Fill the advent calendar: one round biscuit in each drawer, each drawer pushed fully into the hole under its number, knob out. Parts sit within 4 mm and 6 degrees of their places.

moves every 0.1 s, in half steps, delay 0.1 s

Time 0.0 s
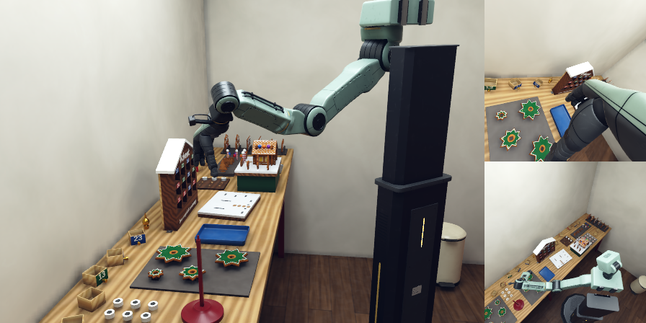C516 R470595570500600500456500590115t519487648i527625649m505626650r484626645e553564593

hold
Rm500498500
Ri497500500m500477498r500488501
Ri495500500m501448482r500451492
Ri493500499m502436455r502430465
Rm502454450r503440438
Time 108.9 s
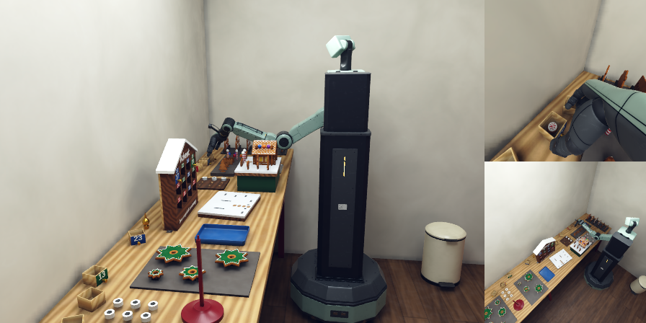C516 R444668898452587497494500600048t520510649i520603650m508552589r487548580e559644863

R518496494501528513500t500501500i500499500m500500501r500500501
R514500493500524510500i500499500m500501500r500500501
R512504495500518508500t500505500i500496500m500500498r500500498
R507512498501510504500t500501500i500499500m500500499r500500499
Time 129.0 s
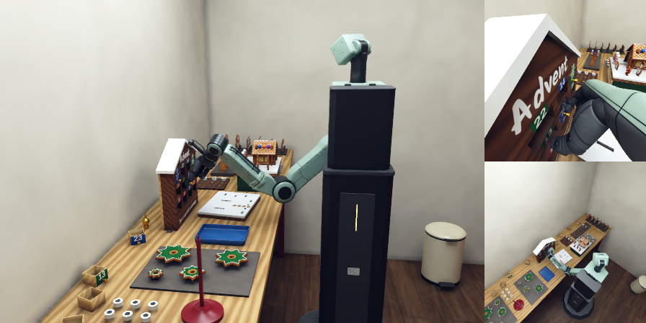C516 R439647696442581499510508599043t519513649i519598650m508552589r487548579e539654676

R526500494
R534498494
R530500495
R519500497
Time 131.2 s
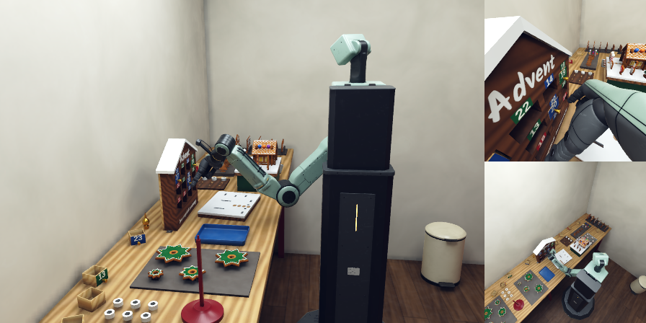C516 R446647695442581498509508599082t519487647i520625648m508552589r487548579e543658675

R510462467500494508500t500512501i499493501
R513444454499492514500t500511500i500491501
R518430445498490516500t500511500i500490501
R519424439498490518500t500511500i500490500
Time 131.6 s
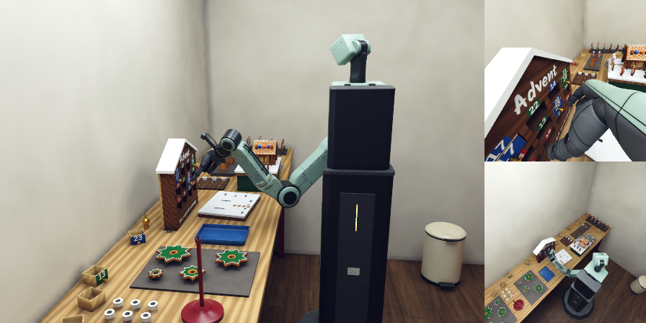C516 R449636686435576495503509600062t520502649i519615650m508552589r487548579e544658672

R518428443496490517500t500510496i500490500
R516438452497490514500t500510489i500489496
R511456466498494510500t502511483i501489491
R505476479499496506500t501506487i501490485
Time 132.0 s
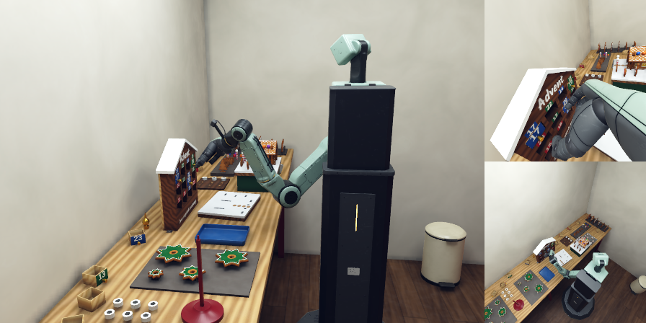C516 R452621674427568488494511599041t520516641i519600648m508552589r487548579e543655665

R502488490t501505490i502491484
Rt501504496i501497492
Ri501496496
Rt501503499i500499502
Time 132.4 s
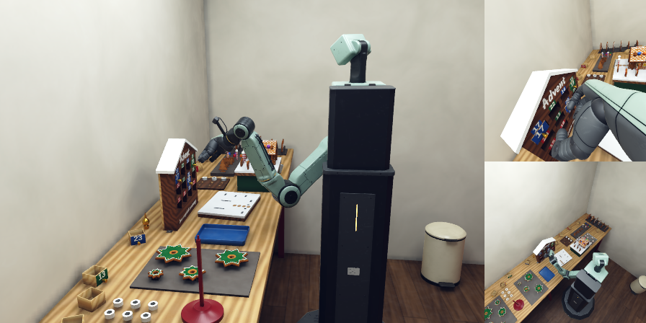C516 R453619672426566487493511599028t522524629i522590632m508552589r487548579e542654663

Rt500499500i500499499
Rt499498502
Rt500504499i501494496m500500498r500500498
Rt500501499i500499499m500500501r500500501 B502500500
Rm500500501r500500501 B509500500
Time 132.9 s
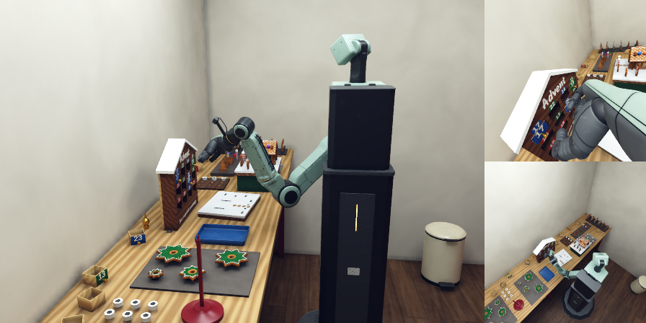C516 R452619672426567487493511599027t522524630i522588630m508552589r487548579e542654663

B520500500
B530500500
R502500509498500501500 B539500500
B546500500
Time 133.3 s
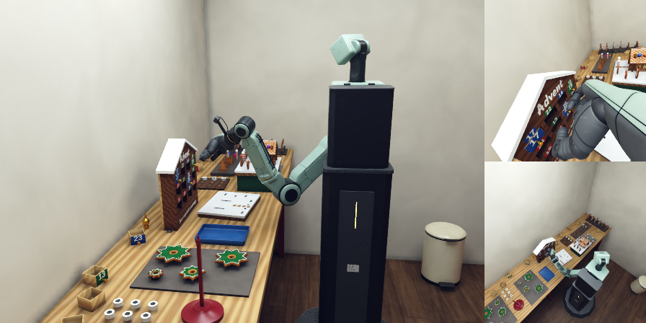C516 R454619680427567487493511599026t522525628i522588630m508552590r487548580e544654671

B551500500
B555500500
B557500500
B557500500
